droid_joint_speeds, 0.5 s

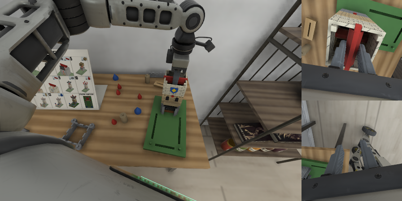R joints 52 86 -43 132 -86 98 100, 300 -330 240, 0 0 -100, -81 -58 0, 33. L joints 99 20 -100 87 99 -84 -16, 469 51 218, -1 0 -100, -99 -15 1, 23. Torso joints 463. Base. Head 20 53. Camera 110 25 528, 57 21 -79, 34 -94 0

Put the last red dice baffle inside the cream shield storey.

[0.00, 0.00, 0.00, 0.00, 0.00, 0.00, 0.00, 0.70, -0.01, -0.01, -0.01, -0.01, -0.01, 0.01, 0.00, 0.70, 0.000, 0.000, 0.000, 0.000, 0.00, 0.00]
